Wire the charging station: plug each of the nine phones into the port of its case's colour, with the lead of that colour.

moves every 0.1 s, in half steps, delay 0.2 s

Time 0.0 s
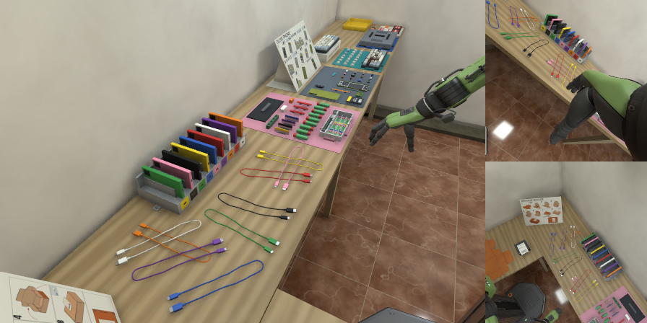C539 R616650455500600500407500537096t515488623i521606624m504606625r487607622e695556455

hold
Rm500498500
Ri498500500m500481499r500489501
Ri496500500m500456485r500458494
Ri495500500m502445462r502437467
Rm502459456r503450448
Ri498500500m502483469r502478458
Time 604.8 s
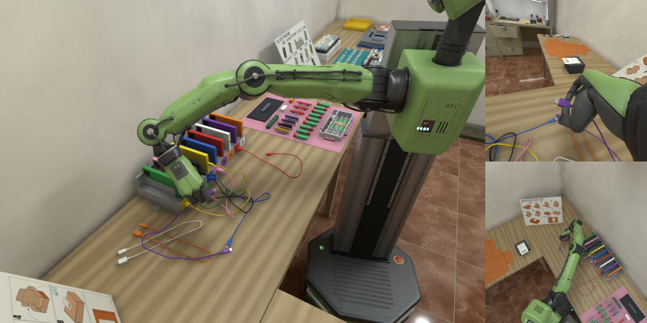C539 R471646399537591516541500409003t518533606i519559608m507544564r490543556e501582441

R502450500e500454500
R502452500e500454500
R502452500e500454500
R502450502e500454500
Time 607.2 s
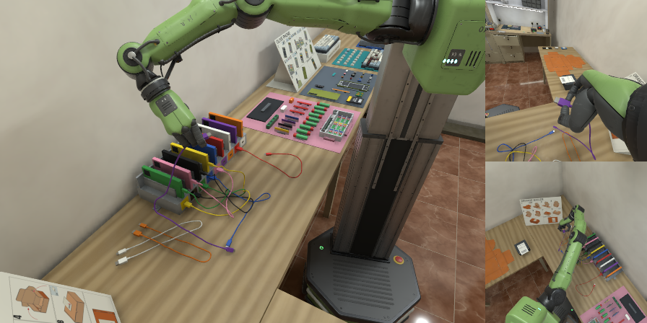C539 R471603399537592516541500409004t519533606i518559608m507545563r490543556e501539442

hold
hold
hold
hold
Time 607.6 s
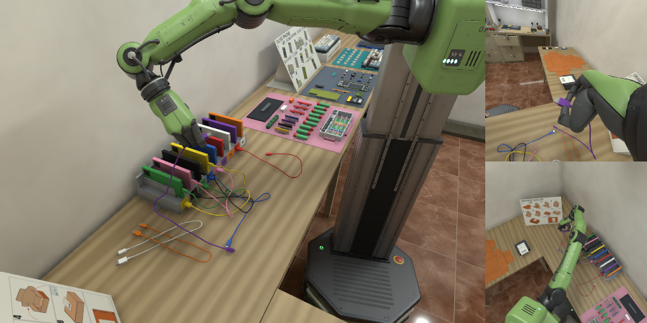C539 R471603399537592516541500409004t519533606i518559608m507545563r490543556e501539442

hold
hold
hold
hold
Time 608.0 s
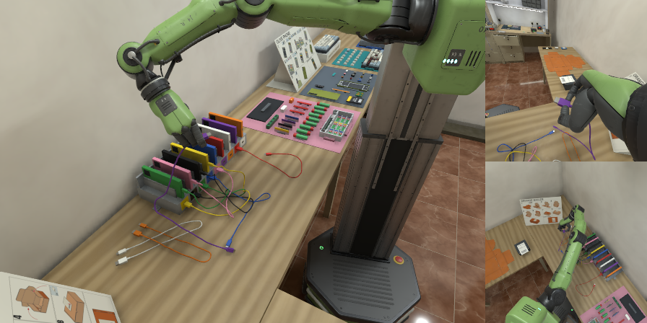C539 R471603399537592516541500409004t519533606i518559608m507545563r490543556e501539442

hold
hold
hold
hold
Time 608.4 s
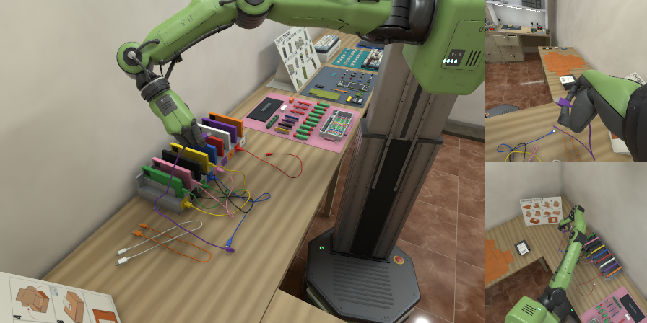C539 R471603399537592516541500409004t519533606i518559608m507545563r490543556e501539442

R510486492494502494500
R523470483489504487500
R535454476485508479500
R541448472481508475500
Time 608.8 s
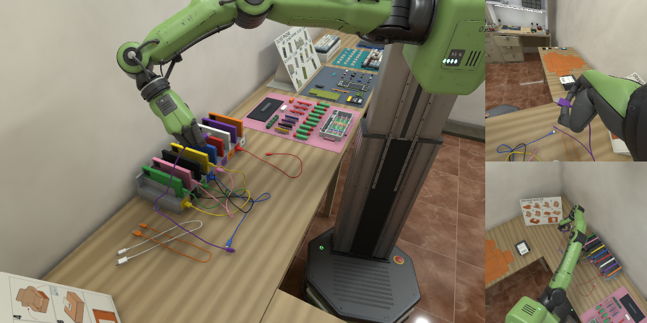C539 R472601397539591514540496408004t519533606i518559608m507545563r490543556e501538444

R543448470477508473500
R545450468475508473500t500509496i502490494
R545452468475508471500
R548452466477506469500t500511495i502488493
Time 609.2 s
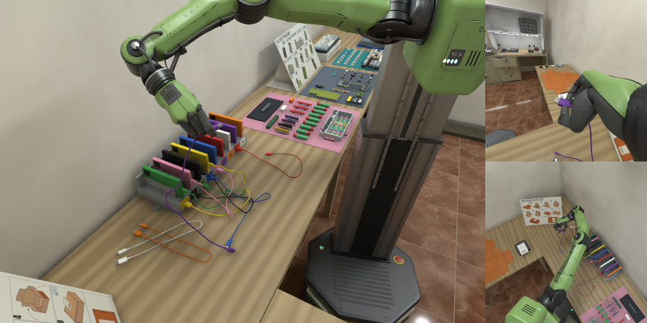C539 R481591391555584499533477408004t519533606i518559608m507545563r490543556e501538452

R552452462477506469500t501513494i503487492
R556450460479504469500t501514493i503486491
R558452459481504467500t502516492i504484490
R558454457484504465500t502518491i504483489
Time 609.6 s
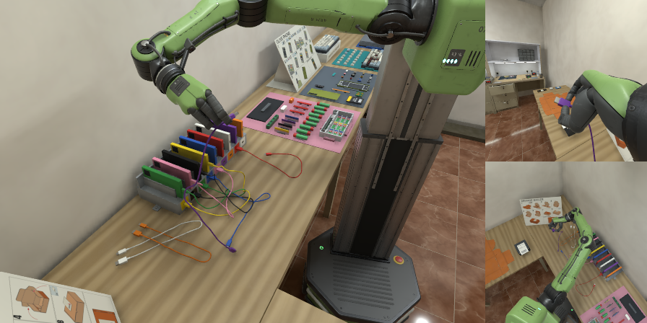C539 R492580383571569484522457412004t519533606i518558608m507545563r490543556e501545459

R560456455486504463500
R560458455490502463500
R560464455492502464500t502518490
R558468457494502462500
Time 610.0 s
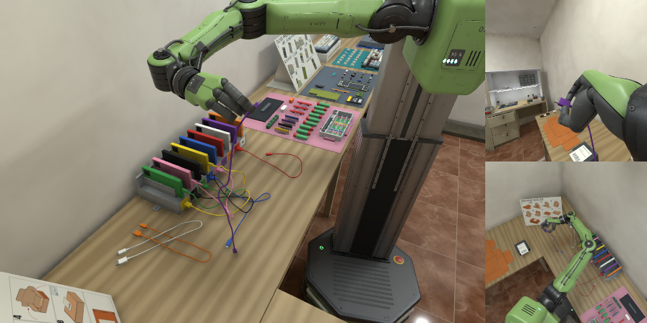C539 R505570374585547476508444417003t519533606i518558607m507545563r490543556e501556462

R554474458496502462500
R550476460498502462500
R552478458504504464500
R556480455510506466500t501516492i503485491
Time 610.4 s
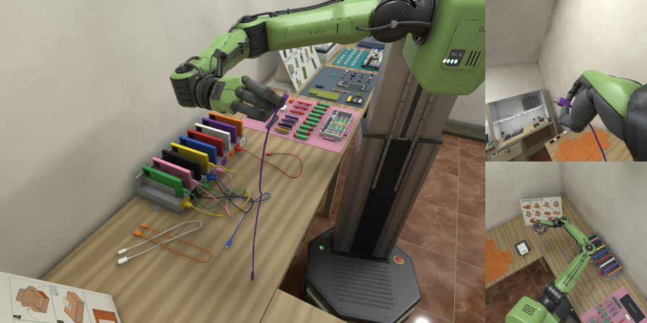C539 R517563365594523474492441420003t519533606i518558607m507545563r490543556e503569461

R546484448511514474500t501514493i503486492
R533486443511524480500t501516491i503485490
R519488443511530486500t501518490i503483489
R510492446511534488500
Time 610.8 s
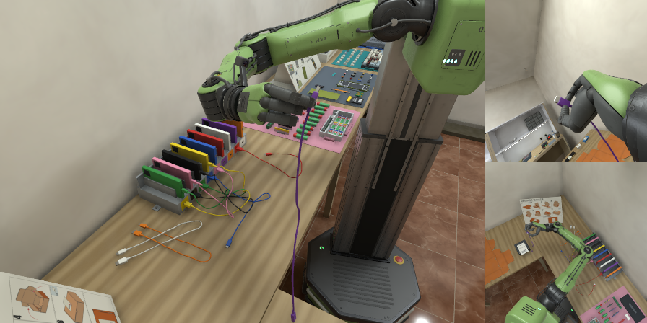C539 R527558355595504468474450418003t519533606i518558607m507545563r490543556e505576459

R508492450511534488500i503483489
R506492456511534488500
R504494462509534488500
R503496468509534486500t502514493i503487492
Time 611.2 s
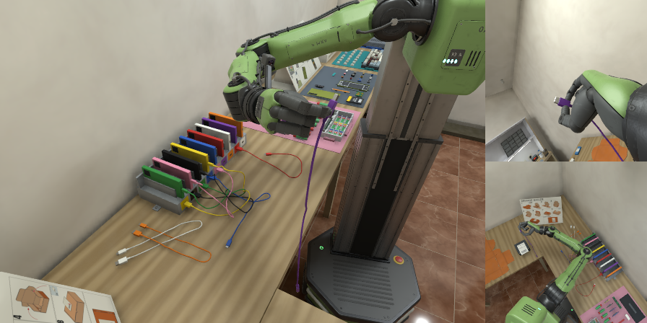C539 R529556344585498448452459423003t518534606i519558607m507545563r490543556e505579459

R501496476511534486500t502509496i502491495m500500499r500501499
R501496482511534486500t501508497i501492496
R498498490511532486500
R498500496511532486500t500508496
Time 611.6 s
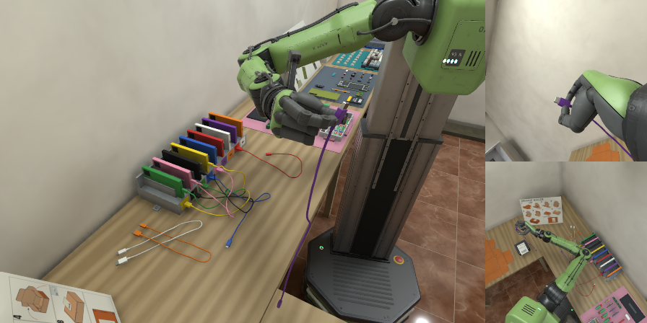C539 R529555337570496429431470434004t519533606i518558607m507545562r490544555e507583458

R496502502511532486500
R496504510511532486500
R495506516513532487500
R495506522511532486500
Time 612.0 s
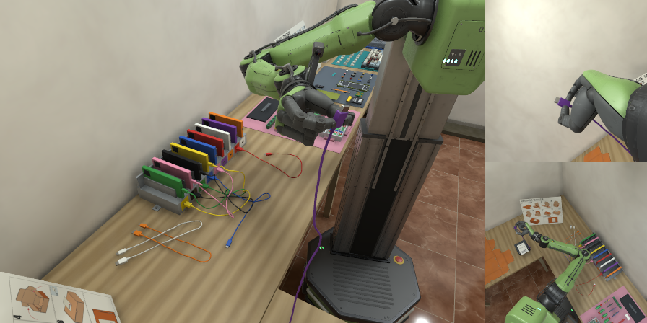C539 R528555336551495414415482450004t519533606i518559608m507545562r490544555e508586457

R495508528511532484500
R494512534513532485500
R494514542513532487500t501510495i502490494m500500501r500499501
R498514542511528484500t501512494i503488493
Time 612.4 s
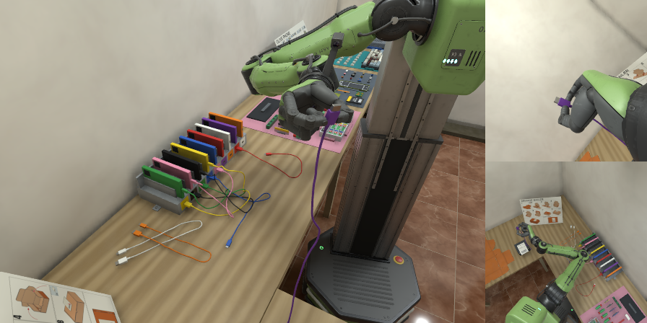C539 R526556341530498405405494470004t519533606i518559608m507545562r490544555e509589455

R515510531501514480500t501514493i503487492
R531506513491500476500t501515492i502485491
R542498496485488477500i500486491
R545494488481482477500t502510496i501490495m500500499r500501499
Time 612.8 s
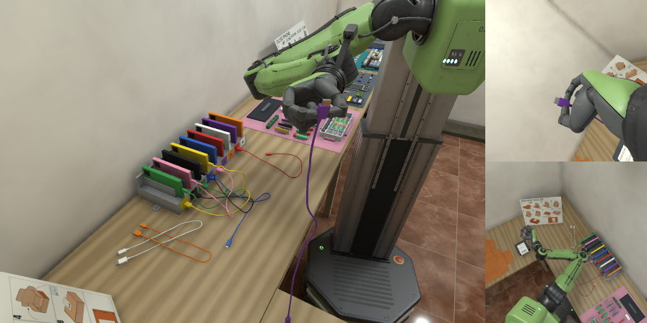C539 R527559348516499401402508484003t518533606i521558608m507545563r490543556e512595454

R541494484479480477500t501508497i501492496
R537494486479480475500
R535494486479480475500t501508496
R533494485479482475500
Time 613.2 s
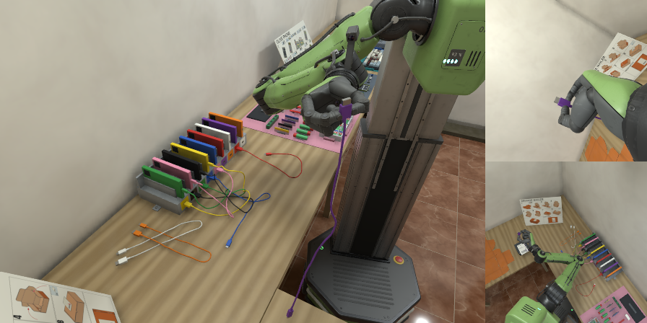C539 R536557346526482405407521470004t518533607i518558608m507545562r490544555e519605450

R529496487481486471500
R525498487483490469500
R521500489485494467500
R519502489490496465500
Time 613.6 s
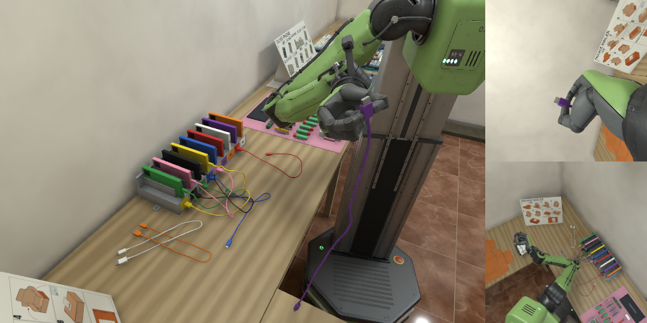C539 R543555343531461413418535455004t519533606i518559608m507545562r490544555e529614446

R517504489492498464500
R517504489494498464500
R519504489493498468500
R518504491495498472500
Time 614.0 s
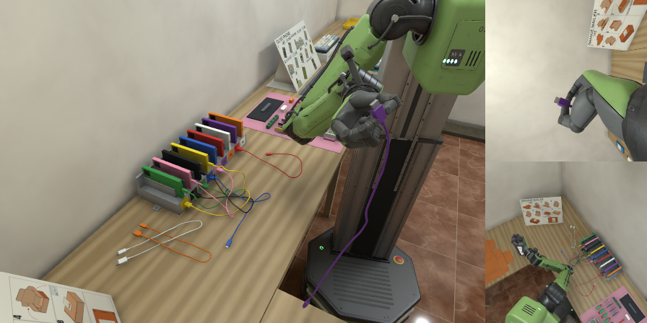C539 R545555341522450416428549451004t519533606i518559608m507545562r490544555e543623438

R514502493497498476500
R512500495497498482500
hold
hold
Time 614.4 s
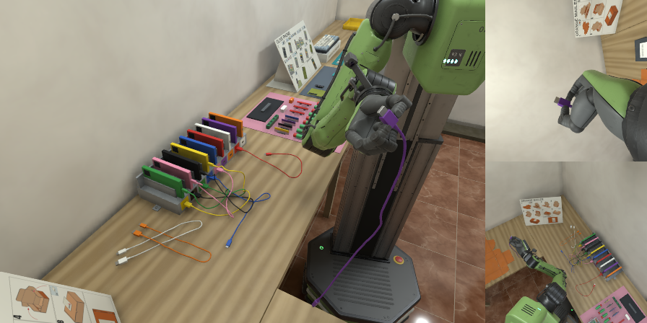C539 R548555339513444418439561449004t519533606i518559608m507545562r490544555e553627432

hold
hold
hold
B500500498
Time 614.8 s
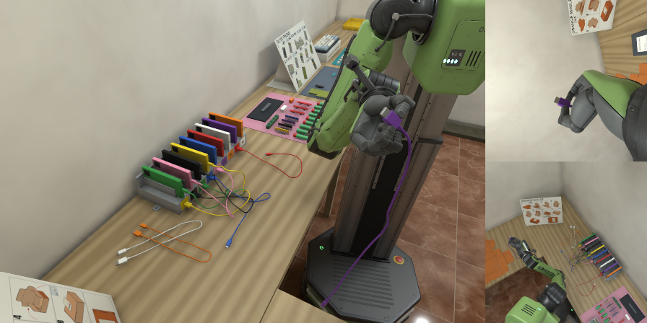C539 R548556339512443419441562448004t519533606i518559608m507545562r490544555e554627432

B500500490
B500500476
R498500502 B500500460
R498500504 B500500447
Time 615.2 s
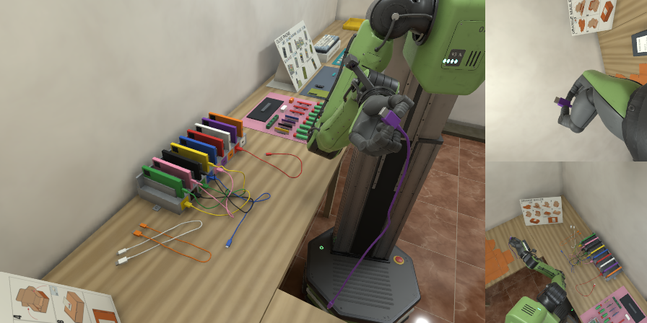C539 R547556340511443419440562449004t519533606i518559608m507545562r490544555e553627434

R498500504 B500500436
B500500429
B500500425
B500500424
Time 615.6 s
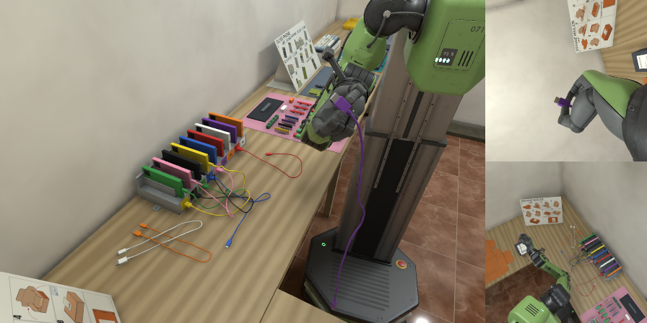C539 R529556355498443418433562459004t519533606i518559608m507545562r490544555e549627448

B500500426
B500500432
B500500440
B500500452
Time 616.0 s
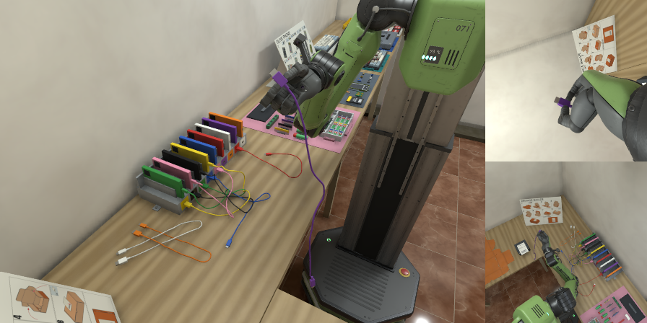C539 R509556380480443420426562474004t519533606i518559608m507545562r490544555e549627466

B500500466
B500500482
R501498497
R502500495
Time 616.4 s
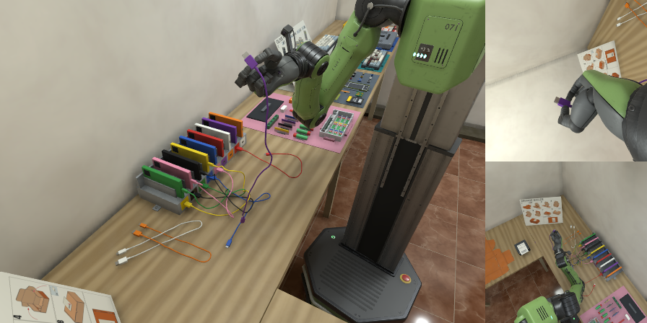C539 R500556396470443424423562484004t519533606i518559608m507545562r490544555e550627474

hold
hold
hold
hold
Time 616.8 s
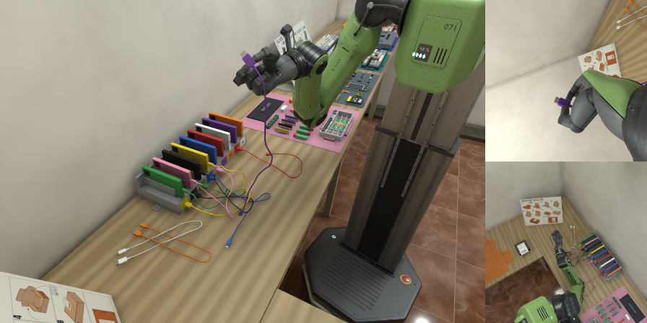C539 R500556395470443424423562484004t519533606i518559608m507545562r490544555e551628473

hold
hold
hold
hold
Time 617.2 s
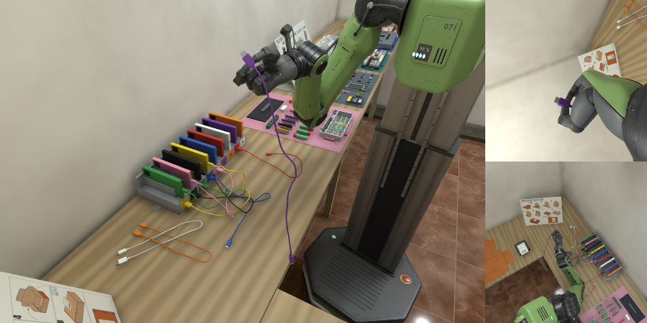C539 R500556396470443424423562484004t519533606i518559608m507545562r490544555e551628473

hold
hold
hold
hold
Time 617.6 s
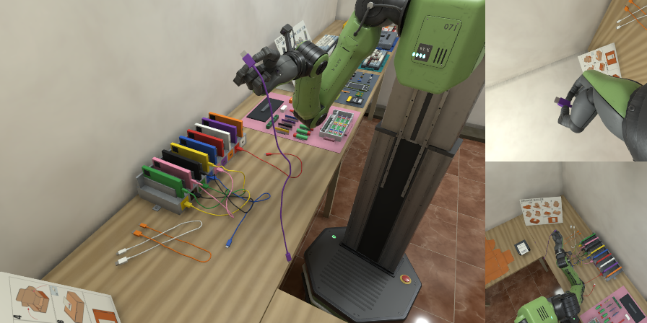C539 R500556396470443424423562484004t519533606i518559608m507545562r490544555e551628473

hold
hold
hold
hold
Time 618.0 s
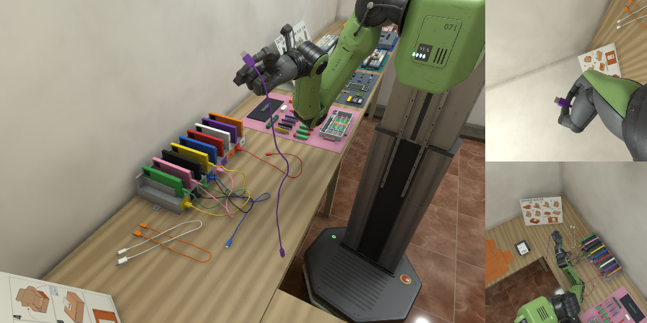C539 R500556396470443424423562484004t519533606i518559608m507545562r490544555e551628473

hold
Rt500508496m500500501r500499501
hold
hold
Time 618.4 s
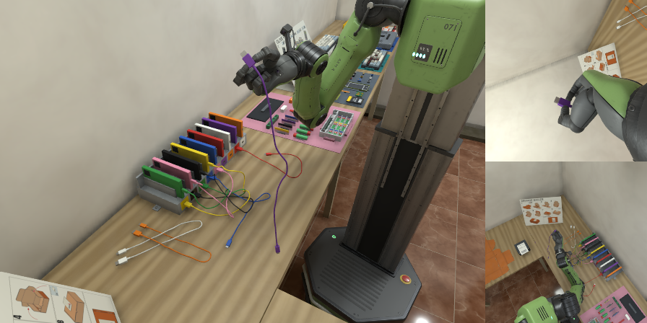C539 R500556396470443424423562484004t519533606i518559608m507545562r490544555e551628473

hold
hold
hold
hold
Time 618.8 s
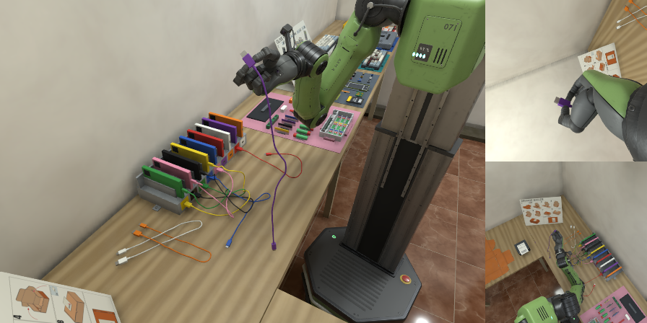C539 R500556396470443424423562484004t518533606i518559608m507545563r490543556e551628473

hold
hold
hold
hold
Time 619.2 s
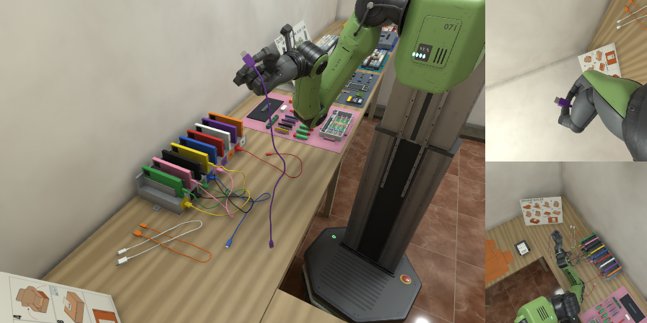C539 R500556396470443424423562484004t518533606i518559608m507545563r490543556e551628473

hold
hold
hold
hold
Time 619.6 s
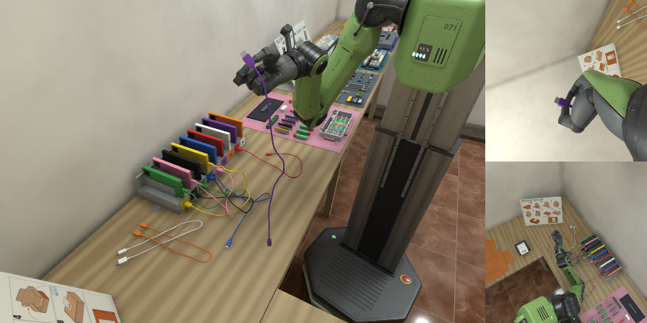C539 R500556396470443424423562484004t518533606i518559608m507545563r490543556e551628473

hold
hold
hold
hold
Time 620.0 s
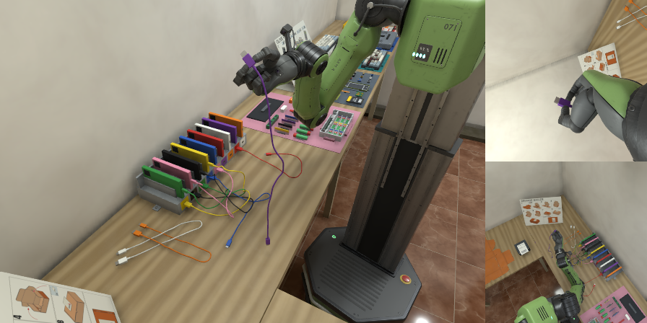C539 R500556396470443424423562484004t518533606i518559608m507545563r490543556e551628473

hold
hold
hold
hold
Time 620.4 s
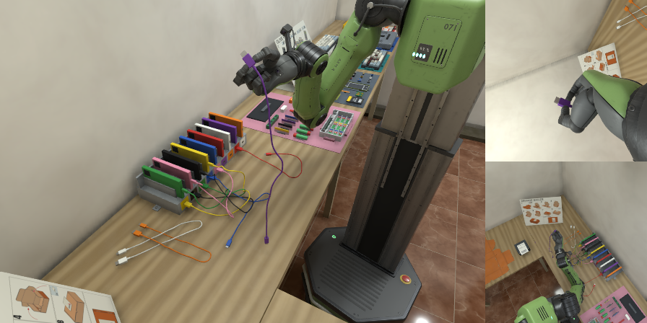C539 R500556396470443424423562484004t518533606i518559608m507545563r490543556e551628473

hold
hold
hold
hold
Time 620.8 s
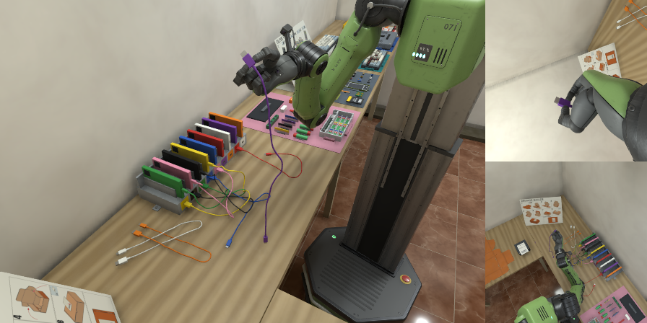C539 R500556396470443424423562484004t518533606i518559608m507545563r490543556e551628473

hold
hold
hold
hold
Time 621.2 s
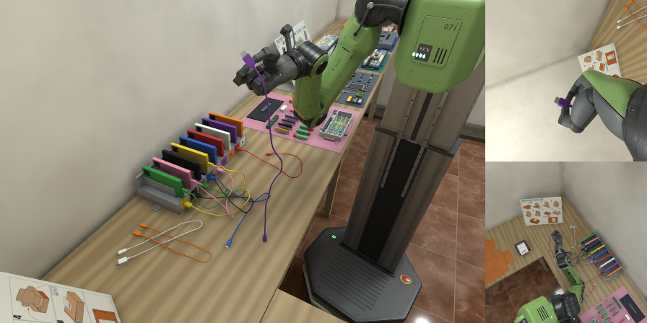C539 R500556396470443424423562484004t518533606i518559608m507545563r490543556e551628473

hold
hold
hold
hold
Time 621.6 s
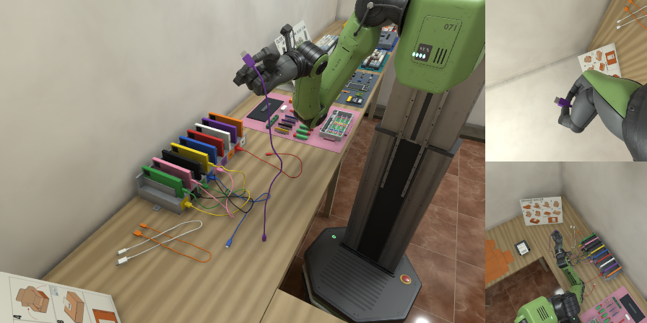C539 R500556396470443424423562484004t518533606i518559608m507545563r490543556e551628473

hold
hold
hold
R505520497500498496500
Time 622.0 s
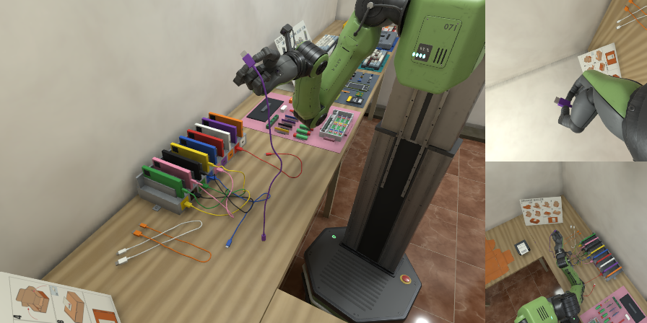C539 R500556396470443424423562484004t518533606i518559608m507545563r490543556e551628473

R511544495500496491500
R518570495499494489500
R524584499501494488500
R528594510506494490500
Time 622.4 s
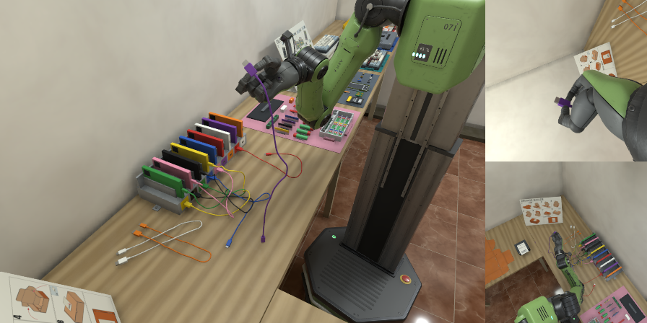C539 R502566395469444423427566482004t518533606i518559608m507545563r490543556e557630476

R531596520510494493500
R532598531518494495500
R531594538522494495500
R529588543529494496500
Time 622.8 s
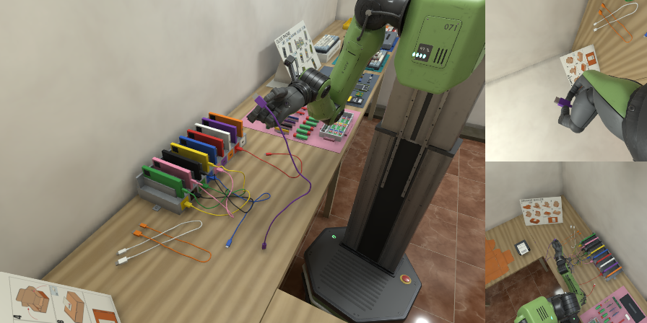C539 R508584398469452418431571484004t518533606i518559608m507545563r490543556e571633490

R528584546532494497500
R525582548535492498500
R522578547536492500500
R519572546536490500500
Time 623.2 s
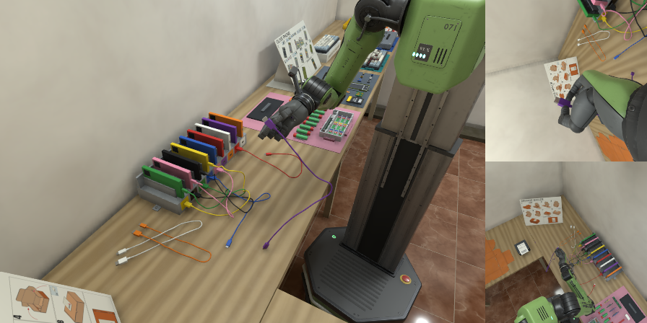C539 R514602407472472408433574497004t518533606i518559608m507545563r490543556e574627511

R518568547536490500500
R516570548536494495500
R515572551534500492500
R514572554534506487500
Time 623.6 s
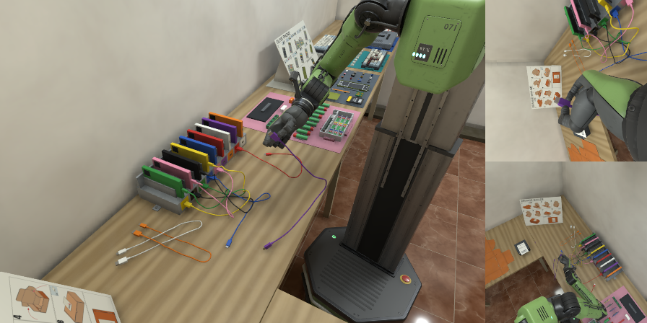C539 R518620418478499402434574514004t518533606i518559608m507545563r490543556e571616526

R514570554532510484500
R513564552529516483500t499509496i502491495
R511558548524520481500t499508496
R509552545524522481500t500509496
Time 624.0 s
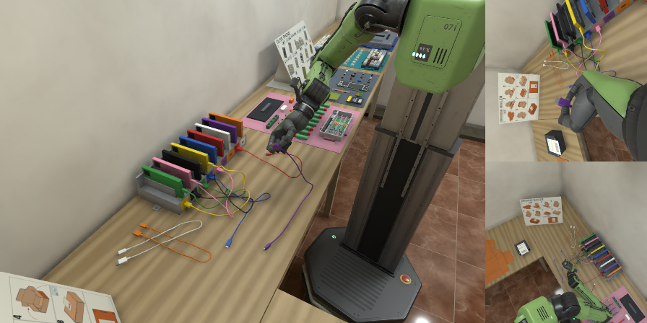C539 R520635429471523407445576536004t518533606i518559608m507545563r490543556e573612532

R508550541522524482500t501508496
R505546540522522482500t501509496
R503546541525522483500t501508496
R502546544527522482500
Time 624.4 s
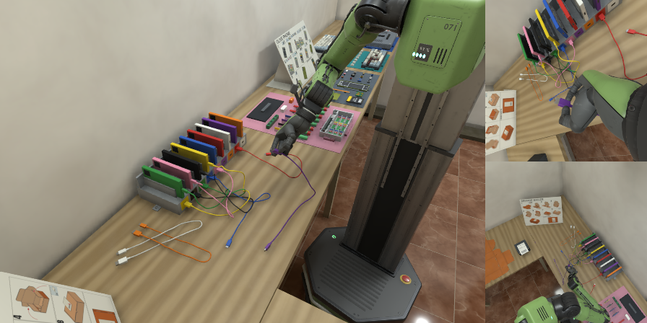C539 R521645437462539416460575553004t517533606i519559608m507545563r490543556e579615530

R500546543527522482500t501509496
R498544544526520484500t501508496
R495542543526520484500
R493542544528520485500i501492496
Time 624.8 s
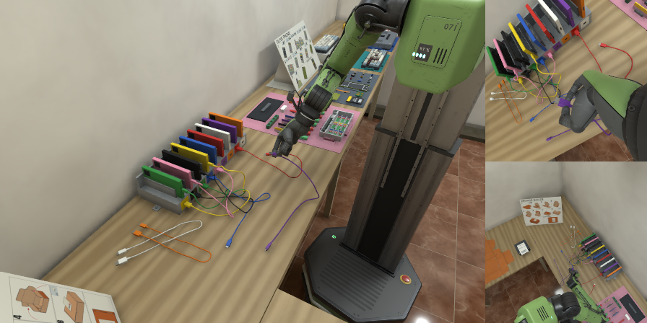C539 R521656448456560434480566573004t517533606i519559608m507545563r490543556e580618525

R491538543528520485500t501509496i502491495
R490536541528520485500t501508496
R488534542528520485500i501491496
R485534541528520485500
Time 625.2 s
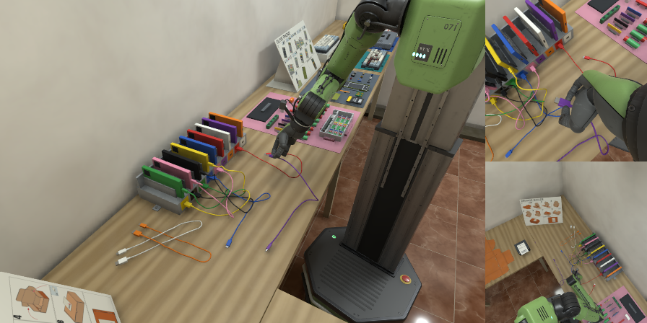C539 R519665457455576454498551586004t518533606i520559608m507545563r490543556e578622520

R482534543528520485500
R474538545529520487500
R466542547528522488500
R453548544526522489500
